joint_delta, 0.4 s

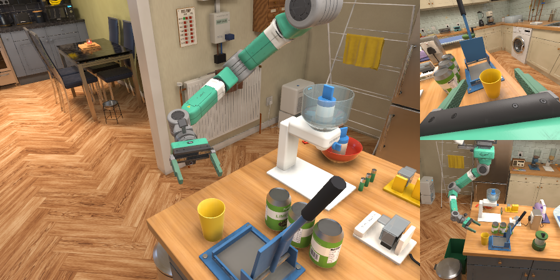R joints 2 53 -111 95 -50 54 -101, 13 420 155, -91 32 -26, 30 95 10, 104. Torso joints 532. Base. Camera -513 766 640, 69 -51 -51, -62 -79 -5

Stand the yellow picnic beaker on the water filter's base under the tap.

R419469516431516520513500 B500500500
